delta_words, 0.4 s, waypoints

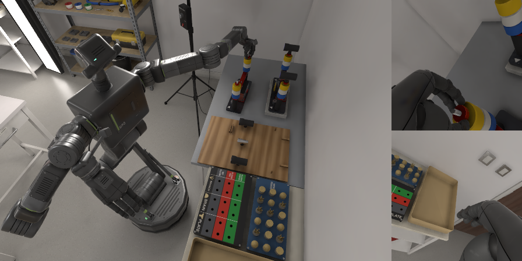R -252 677 277, 0 100 0, 84 0 -54, 96, tips 15 -12 123, 21 106 124, 4 106 125, -13 107 122, -28 104 102. L 294 898 1286, -1 100 -1, -71 -1 -70, 19, tips 16 -30 124, 24 -67 126, 6 -61 124, -10 -41 61, -21 -40 55. Base. Camera 1126, -4 79 61, 100 5 0

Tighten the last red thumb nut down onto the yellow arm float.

R up 1 away 1 tipaway 0 L left 1 down 1 away 1 cw 34 close 15t499485495i499512497m500504499r500499496l500499497 B500500500
